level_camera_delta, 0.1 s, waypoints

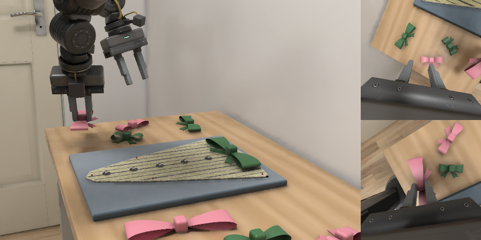R -227 278 944, -4 94 33, 99 0 12, 21. L -115 221 1108, 34 93 -13, -78 20 -60, 40. Camera 1114, 0 29 96, 100 -1 0

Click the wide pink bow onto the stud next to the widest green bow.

R550489482500554500492 L500499500500500500500
